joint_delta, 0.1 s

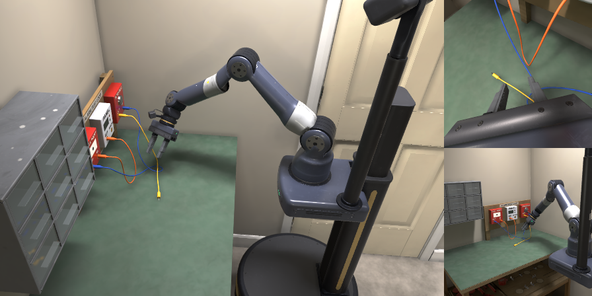R joints 18 60 64 -131 -57 -105, 671 -47 120, 33 56 -76, 86 -51 0, 44. Torso joints 537. Base. Camera 367 1159 1065, 2 -80 -60, -100 -6 4

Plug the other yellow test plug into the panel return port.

R496529502525454404500 B500500500
